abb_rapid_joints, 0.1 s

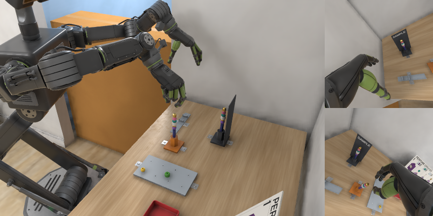R joints 116 26 -107 90 -104 82 -93, 577 -122 997, 1 -1 -100, 92 -38 1, 24, tips 15 28 124, 24 66 126, 6 66 126, -10 40 66, -21 39 59. L joints 91 23 -61 82 56 -97 48, 597 108 1046, 0 0 -100, -100 0 0, 96, tips 15 12 123, 21 -106 124, 4 -106 125, -13 -107 122, -28 -104 102. Torso joints 324. Base. Camera 660 -936 1515, -12 82 -56, 99 14 -1
T_ROB_R: MoveAbsJ [116.2,25.6,-106.8,90.0,-104.4,81.9,-93.3], vmax, fine, tool0;
T_ROB_R: g_MoveTo 23.9;
T_ROB_R: Set_thumb [15.2,27.6,124.3];
T_ROB_R: Set_index [24.0,66.5,125.7];
T_ROB_R: Set_middle [6.0,66.4,125.6];
T_ROB_R: Set_ring [-9.7,40.4,65.7];
T_ROB_R: Set_little [-21.0,39.4,59.4];
T_ROB_L: MoveAbsJ [91.3,23.3,-60.7,82.0,55.8,-96.9,48.0], vmax, fine, tool0;
T_ROB_L: g_MoveTo 96.0;
T_ROB_L: Set_thumb [15.1,12.0,123.1];
T_ROB_L: Set_index [21.1,-105.7,124.2];
T_ROB_L: Set_middle [4.0,-106.2,125.3];
T_ROB_L: Set_ring [-12.5,-106.9,121.5];
T_ROB_L: Set_little [-28.1,-104.4,102.2];
Set_torso [324.4];
Set_base [0.0,0.0,0.0];

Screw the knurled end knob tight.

T_ROB_R: MoveAbsJ [116.7,28.0,-105.9,91.2,-103.6,79.9,-98.2], vmax, fine, tool0;
T_ROB_R: Set_thumb [15.0,27.1,124.3];
T_ROB_R: Set_index [23.6,66.7,125.5];
T_ROB_R: Set_middle [6.0,66.3,125.6];
T_ROB_R: Set_ring [-9.8,40.5,65.7];
T_ROB_R: Set_little [-20.9,39.5,59.8];
T_ROB_L: MoveAbsJ [91.3,23.3,-60.7,81.9,55.7,-96.9,48.0], vmax, fine, tool0;
Set_base [0.1,0.1,0.0];
